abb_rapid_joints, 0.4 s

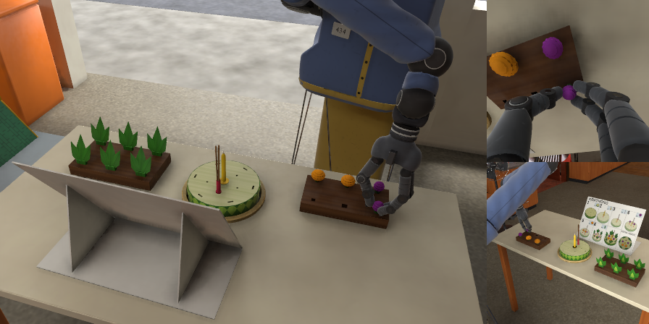R joints 116 -9 -111 102 -66 7 115, 636 267 863, 24 -2 -97, 8 100 0, 15, tips 0 -20 177, 15 19 178, -15 16 179. Torso joints 566. Base. Camera 1451 359 1542, -69 -41 -60, -52 85 2
MoveAbsJ [115.8,-9.2,-111.5,102.0,-66.1,7.1,115.1], vmax, fine, tool0;
g_MoveTo 14.7;
Set_thumb [0.0,-19.7,176.9];
Set_index [15.2,18.7,178.2];
Set_middle [-15.2,16.4,178.7];
Set_torso [566.4];
Set_base [0.0,0.0,0.0];

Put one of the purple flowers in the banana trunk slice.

MoveAbsJ [117.1,-9.2,-111.3,102.1,-65.8,8.2,115.1], vmax, fine, tool0;
g_MoveTo 0.0;
Set_thumb [0.0,5.1,165.5];
Set_index [15.2,-0.9,170.8];
Set_middle [-15.2,-3.3,170.1];
Set_base [0.0,0.1,0.0];
